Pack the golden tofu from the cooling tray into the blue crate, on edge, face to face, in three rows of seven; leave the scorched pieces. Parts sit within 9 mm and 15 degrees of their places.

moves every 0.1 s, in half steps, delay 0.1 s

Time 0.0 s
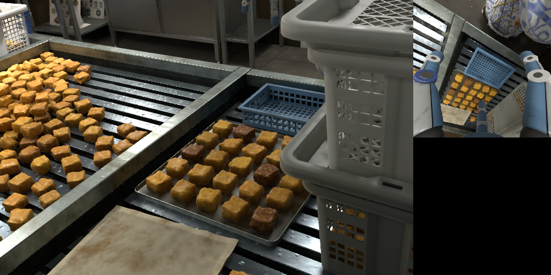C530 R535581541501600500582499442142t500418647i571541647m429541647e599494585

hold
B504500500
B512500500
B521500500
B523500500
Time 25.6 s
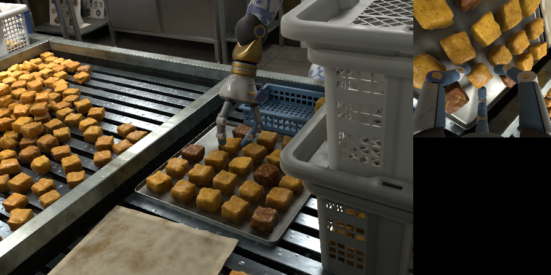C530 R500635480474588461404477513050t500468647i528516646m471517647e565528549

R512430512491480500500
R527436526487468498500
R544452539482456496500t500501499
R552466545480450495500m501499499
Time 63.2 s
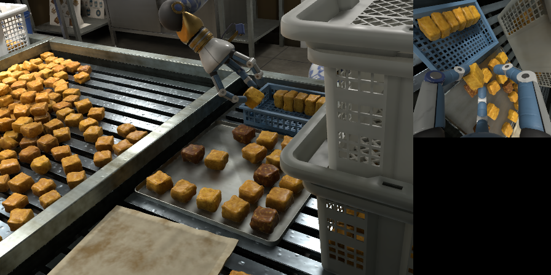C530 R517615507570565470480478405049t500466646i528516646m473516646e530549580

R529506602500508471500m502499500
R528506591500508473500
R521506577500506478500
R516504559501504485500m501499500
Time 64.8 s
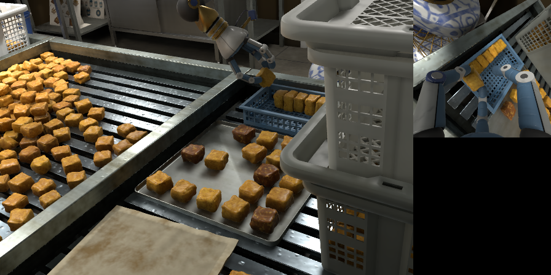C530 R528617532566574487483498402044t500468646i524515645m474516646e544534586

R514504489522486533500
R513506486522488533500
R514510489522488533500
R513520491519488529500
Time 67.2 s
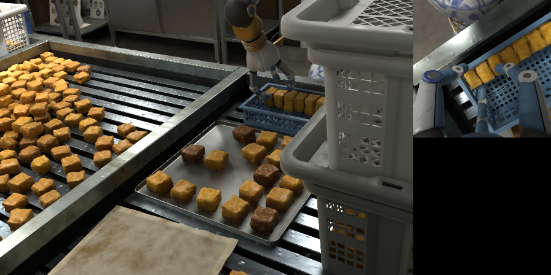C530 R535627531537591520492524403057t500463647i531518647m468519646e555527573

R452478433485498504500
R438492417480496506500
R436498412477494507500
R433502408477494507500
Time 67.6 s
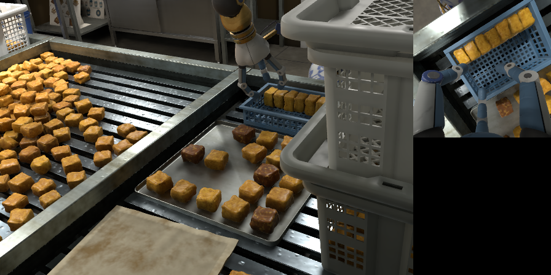C530 R524622515534594508494511401058t500462647i532518647m468519646e547533569

R432504405475496506500
R433504408475496506500
R432504410475494506500
R431508407472494507500
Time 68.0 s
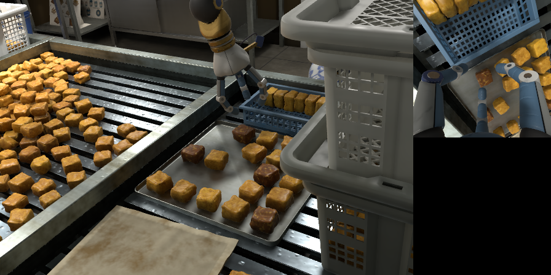C530 R507623492530595492499492400058t500462647i532518647m468519646e537545560

R433512408472494507500
R438520417475494506500
R444526427478494505500
R457524442483496503500
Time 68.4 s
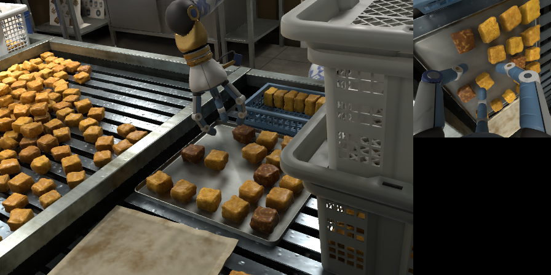C530 R494626475528593478503476403058t500462647i532518647m468519646e530562549

R472520458488498503500
R484512477
hold
hold
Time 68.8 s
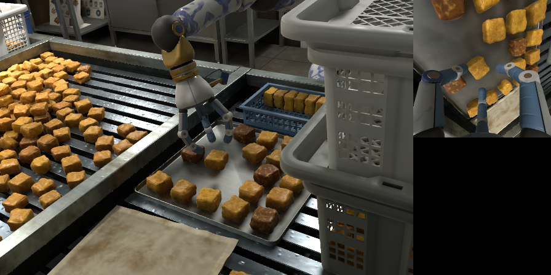C530 R489630468528592471505469405058t500462647i532518647m468519646e529569544

R500500500
R500502500
R500512500500498500500
R501524498
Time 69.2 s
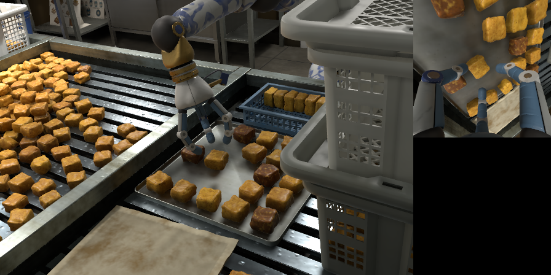C530 R489630468527592471505469405058t500462647i532518647m468519646e529570544

R504532495
R506532496
R509524495499500502500
R511516496e494498508
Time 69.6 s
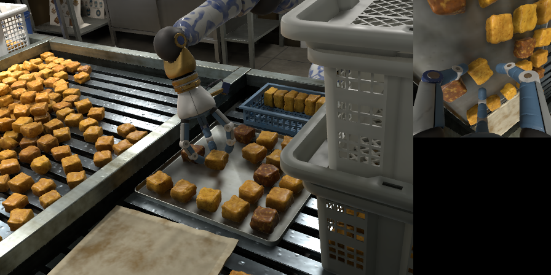C530 R490637467527592471506469405058t500462647i532518647m468519646e528571544

R507506499
hold
hold
hold
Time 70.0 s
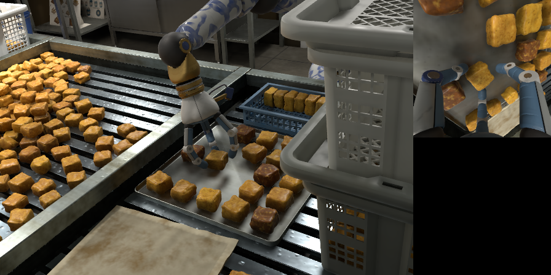C530 R491638466527592471506469405058t500462647i532518647m468519646e528570545

Rt500503500i497499500m502498500
Rt500505500i496497500m504497500
Rt500505500i496497500
Rt500501500i499500500m501499500
R500496500i499500500m501499500
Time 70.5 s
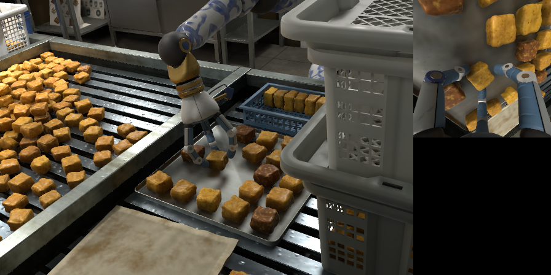C530 R491638466527592471506469405051t500466647i528516647m470517647e528570545

R497482501498498499500
R495464502497500496500t500502500i499499500m502499500
R494446504495500496500
R499432506494500495500
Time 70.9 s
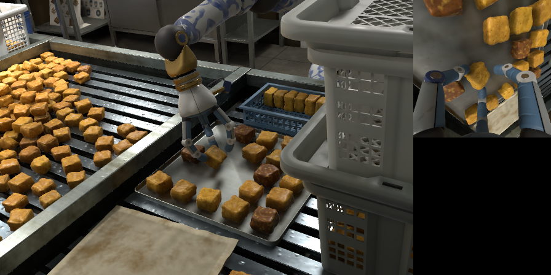C530 R490631467529591469506466406050t500467647i528516647m471517647e528570545

R524432520489500490500i499499499m502498499
R555440533485500484500
R577454543483500481500
R591470546481498480500t500502499m501499500
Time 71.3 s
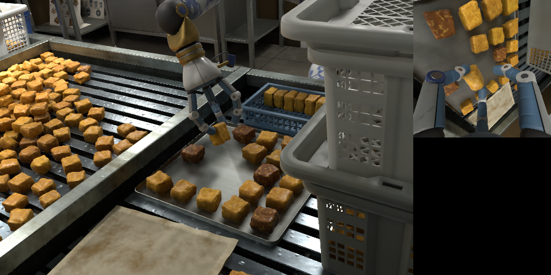C530 R501618473537584460502456410048t500467647i526515646m472517646e529556560

R598484549481498480500e509450606
R598494549479498479500
R598502551479496479500t500501500
R598506551479496479500
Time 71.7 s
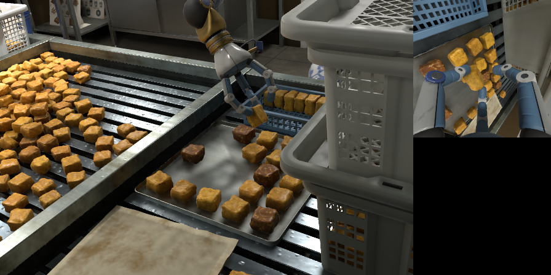C530 R523615483549570448495443418048t500468646i526515646m472517647e532547582

R598506549479496479500
R595506548480496482500
R584506542481496484500
R571504536485496486500
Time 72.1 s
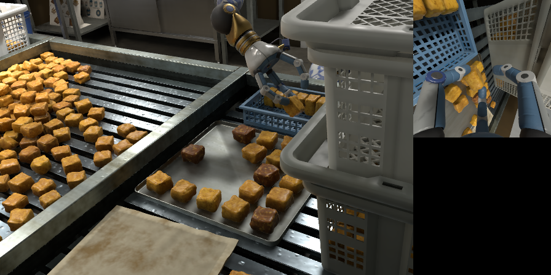C530 R543616493558555440489432427048t500467647i526515646m472517647e534548600

R555504529488496488500
R540504519491496491500
R522502510
hold
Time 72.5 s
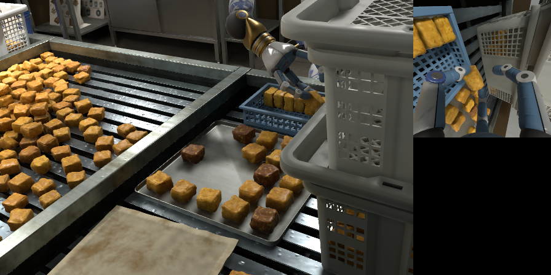C530 R552616497562547437486428432048t500467647i526515646m472517647e533551607

hold
hold
R505502498508504511500t500502499i498499500m503497499
R511504496517510524500t500503499
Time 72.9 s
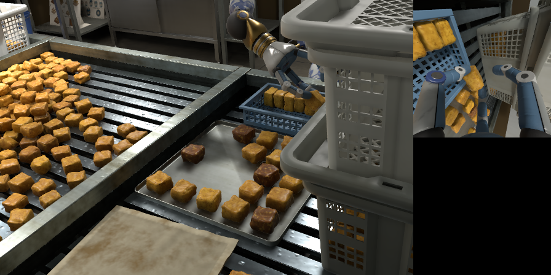C530 R553616497560551438488429430047t500468647i526515646m472517647e535549606

R516504494521512530500i498499500
R514506493523512531500
R514510493524512534500m503497499
R515514492524512534500i499500500
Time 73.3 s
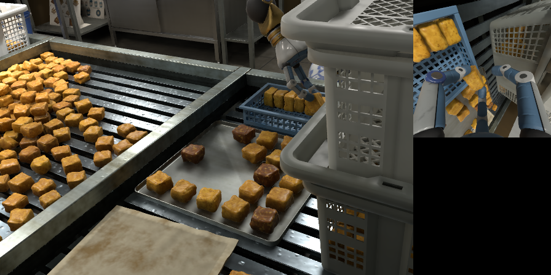C530 R555619496539573444496441420045t500468646i524514646m473516646e551530597

R515518492524512534500
R516524490523512531500
R516534490522512528500
R512538488517510526500
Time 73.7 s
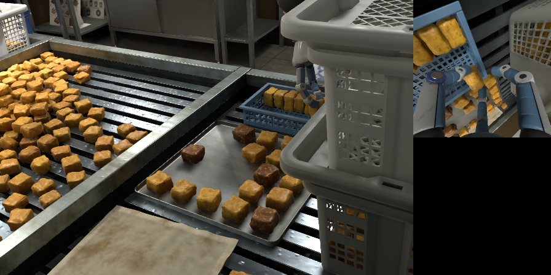C530 R558627494513590458501457410044t500468646i524514646m473516646e569519582

R510532489509506518500
R507526495505504509500
R503516499
hold
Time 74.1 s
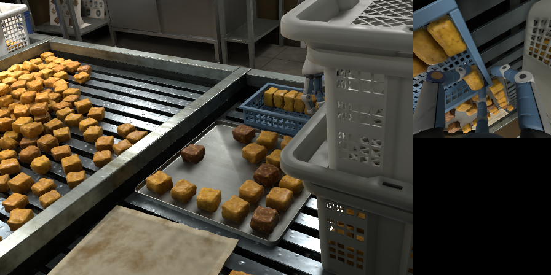C530 R559631493507592460501460408044t500468646i524514646m473516646e573518574

R500500500
hold
Rm501498500
R501496498497504501500t500501500m500499500
R500494496494508504500t500499500m499500500
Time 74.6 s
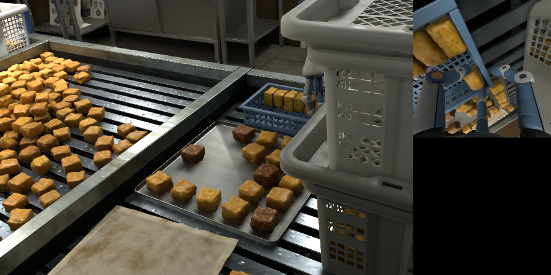C530 R559631493506591460501460408044t500468646i524514646m473516646e573518574

R498494490493510505500t500498500i501501500m499501500
R496496485493512505500t500498500i502501500m498501500
R496498485494508504500t500497500i503502500m498501500
R496498489t500496500i507504500m496502500
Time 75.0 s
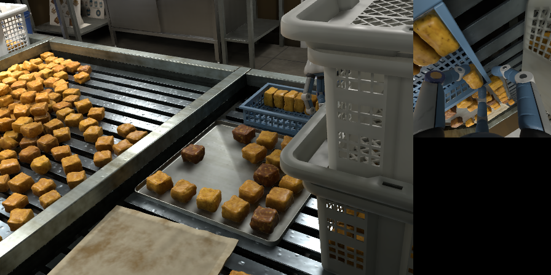C530 R558630490500589455495455411048t500466646i525515646m472517647e576517573

R500498496t500497500i506503501
R504494502i505503501
R502472505498506495500
R494454504496514489500i502501500m499500500
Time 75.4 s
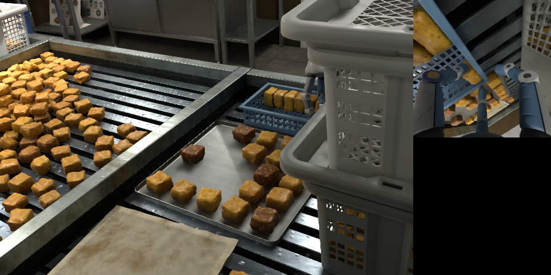C530 R559629489499589455494455411057t500463646i531518646m468519647e578516575

R465460490493522483500
R432476476489528477500
R413490469484532473500
R407496467482534473500
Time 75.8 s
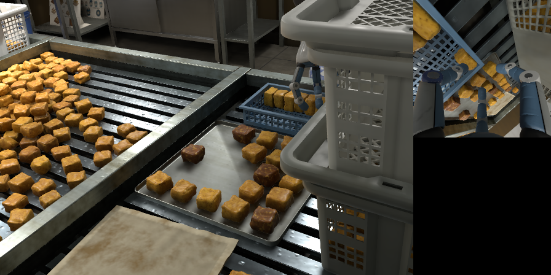C530 R548621486503586448471451417058t500463646i532519646m468518647e569519578

R404500465482538478500
R404502465483540481500
R404500465485542484500
R405500463488544488500
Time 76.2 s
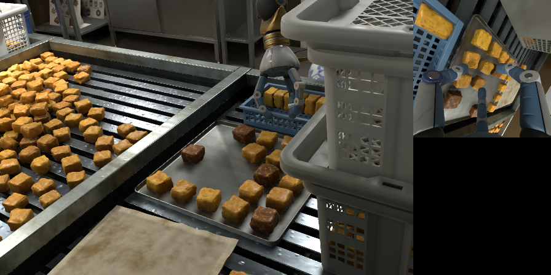C530 R527621478501578437441450437059t500463646i532519646m468518647e554526577

R407500462490548489500
R409500463494550490500
R411500464497550492500
R412500462500550491500
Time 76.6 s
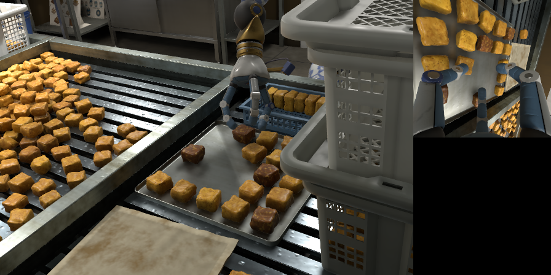C530 R506622470485575436418454465059t500463646i532519646m468518647e552530566

R411500464501550489500
R411502464502550492500
R411508464502552492500
R413516463501552489500
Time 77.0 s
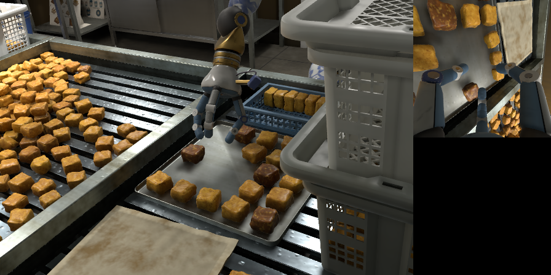C530 R485624463470578446407462497059t500463646i532519646m468518647e554536545

R418520467503546488500
R428522470503540490500
R445520476501532494500
R461514484500524496500
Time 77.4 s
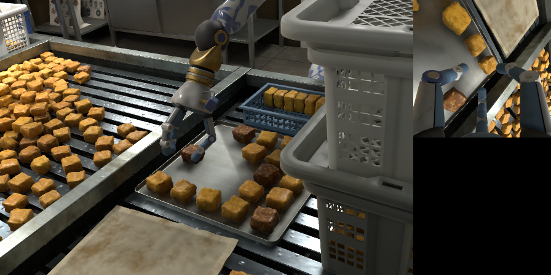C530 R468629456462583459408471527059t500463646i532519646m468518647e552551529

R479506492
R493500497500504500500
R500498500
hold
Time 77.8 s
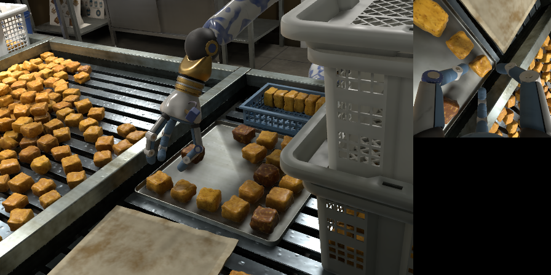C530 R464630455460584462410472534059t500463646i532519646m468518647e551555527

R500502500
R496512498
R492524494
R485526489
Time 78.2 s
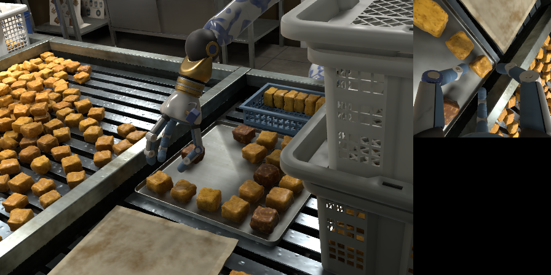C530 R463632454460583462410472534059t500463646i532519646m468518647e550557526

R481522484499498502500
R482514482
R485506484
R493502492
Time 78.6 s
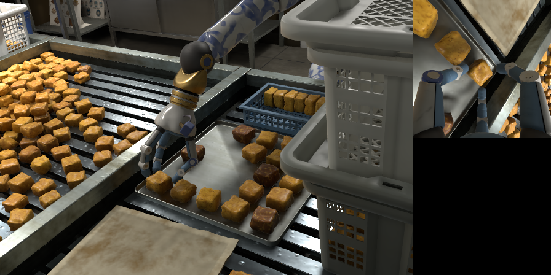C530 R459637451460583462410472533059t500463646i532519646m468518647e546565524

hold
hold
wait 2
Rt500504500i496498500m504498500
hold
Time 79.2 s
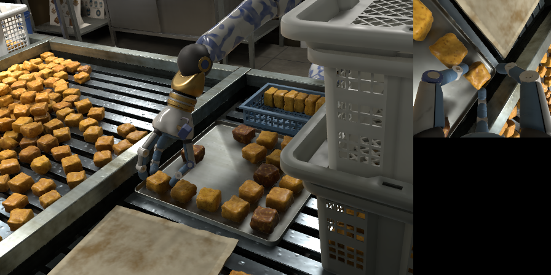C530 R459637450460583462410472533058t500463646i532519646m468518647e546565524

Rt500505500i496498500m504498500
Rt500501500i499499500m501499500
Rm501499500
Rt500501500i499499500m502498500
R500488500500498500500
